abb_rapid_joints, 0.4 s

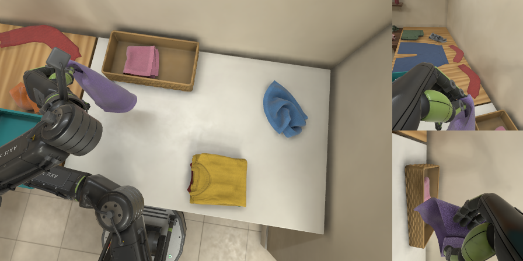R joints 97 -18 -96 66 31 -100 37, 563 108 231, 45 -70 -55, 88 46 14, 42, tips 15 18 124, 21 75 125, 4 75 125, -12 76 121, -27 78 109. L joints 119 -7 -89 47 50 -115 138, 621 57 452, 69 10 -72, 3 -99 -11, 0, tips 15 -43 124, 23 -53 127, 4 -47 125, -13 -46 122, -27 -49 109. Torso joints 350. Base. Camera 448 -264 897, 19 3 -98, 16 -99 0
T_ROB_R: MoveAbsJ [96.5,-18.4,-95.9,66.3,30.8,-99.5,36.9], vmax, fine, tool0;
T_ROB_R: g_MoveTo 42.0;
T_ROB_R: Set_thumb [15.0,18.4,124.4];
T_ROB_R: Set_index [20.7,75.3,125.3];
T_ROB_R: Set_middle [3.8,75.4,125.4];
T_ROB_R: Set_ring [-12.3,76.2,121.4];
T_ROB_R: Set_little [-27.5,77.7,109.2];
T_ROB_L: MoveAbsJ [118.9,-7.3,-89.1,46.9,49.7,-115.4,137.6], vmax, fine, tool0;
T_ROB_L: g_MoveTo 0.0;
T_ROB_L: Set_thumb [15.5,-42.8,124.1];
T_ROB_L: Set_index [22.8,-53.0,126.5];
T_ROB_L: Set_middle [3.8,-46.6,125.0];
T_ROB_L: Set_ring [-12.6,-46.4,121.8];
T_ROB_L: Set_little [-27.4,-49.3,109.2];
Set_torso [349.5];
Set_base [0.0,0.0,0.0];

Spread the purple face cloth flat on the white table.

T_ROB_R: MoveAbsJ [96.4,-17.9,-96.0,65.8,30.6,-98.6,36.6], vmax, fine, tool0;
T_ROB_R: g_MoveTo 41.8;
T_ROB_R: Set_thumb [15.1,17.7,124.4];
T_ROB_R: Set_middle [3.8,75.7,125.5];
T_ROB_R: Set_ring [-12.3,76.0,121.4];
T_ROB_R: Set_little [-27.4,77.5,109.2];
T_ROB_L: MoveAbsJ [118.9,-7.4,-89.1,46.7,49.6,-115.4,137.6], vmax, fine, tool0;
T_ROB_L: Set_thumb [22.8,-88.4,92.4];
T_ROB_L: Set_index [16.8,-20.4,108.0];
T_ROB_L: Set_middle [5.0,-33.9,117.6];
T_ROB_L: Set_ring [-12.7,-46.5,121.9];
T_ROB_L: Set_little [-27.5,-49.8,109.2];
Set_base [0.1,0.0,0.0];
